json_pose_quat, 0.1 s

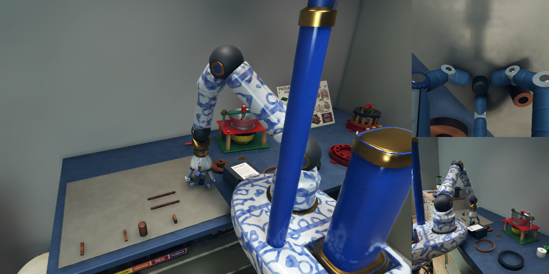R 384 187 8, 0 0 -100, 87 50 0, 32, tips 0 -24 132, 20 12 132, -21 12 132. Base. Camera -415 500 686, 82 -34 -47, -39 -92 0
{"arm": {"position": [0.384, 0.187, 0.008], "rotation": [0.001, 0.500, 0.866, 0.001], "gripper": 0.032, "thumb": [0.000, -0.024, 0.132], "index": [0.020, 0.012, 0.132], "middle": [-0.021, 0.012, 0.132]}, "base": [0.000, 0.000, 0.000]}

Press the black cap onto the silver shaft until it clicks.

{"arm": {"gripper": 0.026, "thumb": [0.000, -0.022, 0.132], "index": [0.016, 0.010, 0.132], "middle": [-0.017, 0.010, 0.132]}}
